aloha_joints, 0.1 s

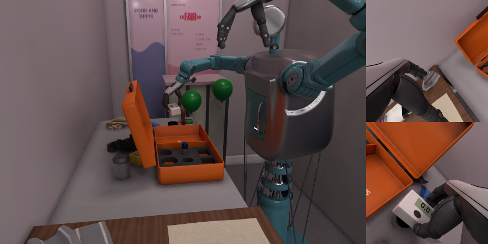R joints 96 77 -90 123 66 -64 45, 469 -319 956, -9 -1 -100, 99 13 -9, 47, tips 15 17 124, 21 78 125, 4 79 125. L joints 24 120 26 94 118 -90 16, 372 428 1315, 0 0 -100, -100 0 0, 96, tips 15 12 123, 21 -106 124, 4 -106 125. Torso joints 277. Base. Camera 626 1099 1340, -14 -94 -31, -99 15 0
[0.425, 2.090, 0.451, 1.643, 2.052, -1.565, 0.281, 1.00, 0.015, 0.012, 0.123, 0.021, -0.106, 0.124, 0.004, -0.106, 0.125, 1.676, 1.335, -1.575, 2.144, 1.159, -1.113, 0.780, 0.49, 0.015, 0.017, 0.124, 0.021, 0.078, 0.125, 0.004, 0.079, 0.125, 0.277, 0.000, 0.000, 0.000]

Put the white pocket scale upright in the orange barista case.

[0.426, 2.089, 0.451, 1.643, 2.051, -1.566, 0.281, 1.00, 0.015, 0.012, 0.123, 0.021, -0.106, 0.124, 0.004, -0.106, 0.125, 1.669, 1.207, -1.556, 2.202, 1.120, -1.222, 0.962, 0.33, 0.016, 0.036, 0.120, 0.020, 0.065, 0.123, 0.004, 0.071, 0.124, 0.277, 0.000, 0.000, 0.000]
